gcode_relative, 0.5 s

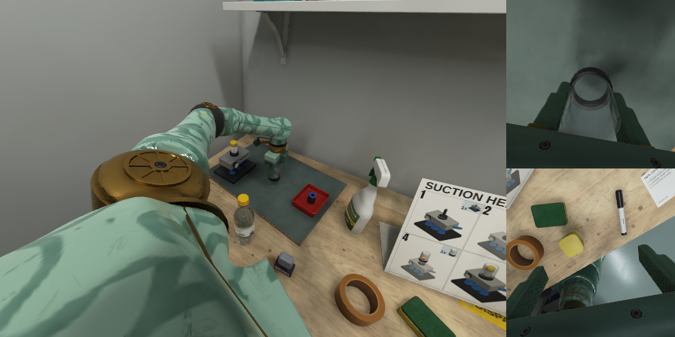R 465 -148 297, 0 0 -100, 9 -100 0, 110. L 435 568 78, 0 1 -100, 89 46 1, 49. Base. Head 62 41. Camera 69 75 617, 35 67 -65, 88 -47 0

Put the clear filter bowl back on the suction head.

T2 G91 G1 X-25.8 Y38.4 Z75.3 A-0.1 B-0.1 C9.3 S39.2
